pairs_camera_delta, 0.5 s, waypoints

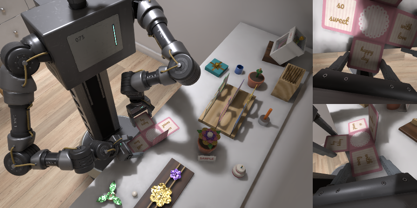R -98 195 1095, 62 7 78, 56 66 -50, 87. L -72 78 1178, 11 70 70, -80 48 -36, 87. Camera 1806, 0 -60 -80

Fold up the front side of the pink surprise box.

R: position x=+0 y=+2 z=+2 rotation rx=-0.3 ry=-0.3 rz=+0.3 grip=-6 | L: position x=+18 y=-3 z=-43 rotation rx=+7.1 ry=-4.3 rz=+3.1 grip=-2
